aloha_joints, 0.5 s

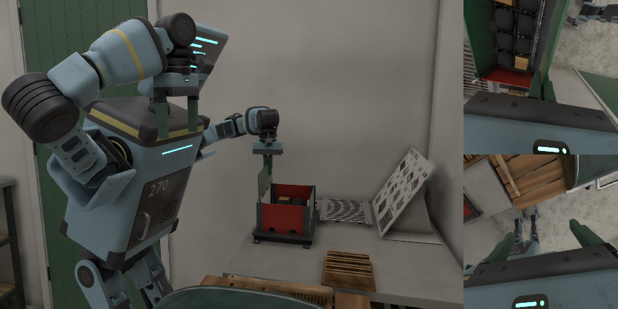R joints 158 54 -88 110 -48 115 -114, 325 -266 442, 0 0 -100, 0 -100 0, 110. L joints 138 88 -102 135 100 -101 -34, 311 384 205, 0 3 -100, -99 -14 0, 3. Torso joints 453. Base. Camera 772 -968 532, -41 90 -18, 91 41 -2
[2.409, 1.529, -1.779, 2.361, 1.752, -1.769, -0.586, 0.03, 2.753, 0.947, -1.543, 1.927, -0.830, 2.007, -1.983, 1.00, 0.453, 0.000, 0.000, 0.000]

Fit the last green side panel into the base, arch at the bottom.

[2.382, 1.538, -1.791, 2.372, 1.726, -1.737, -0.589, 0.00, 2.753, 0.949, -1.543, 1.928, -0.831, 2.007, -1.983, 1.00, 0.454, 0.000, 0.000, 0.000]
